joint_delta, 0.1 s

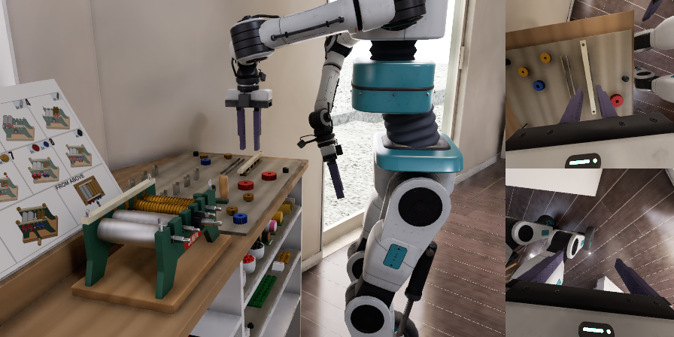R joints 54 57 -123 104 -111 40 -129, 164 -278 615, -30 14 -94, 4 -99 -16, 128. L joints 77 3 -97 80 79 -81 -17, 427 -46 827, -1 1 -100, -99 10 1, 32. Torso joints 388. Base. Camera 127 1267 1175, 21 -93 -30, -98 -21 -2

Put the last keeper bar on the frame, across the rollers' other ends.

L497491501494496503502500
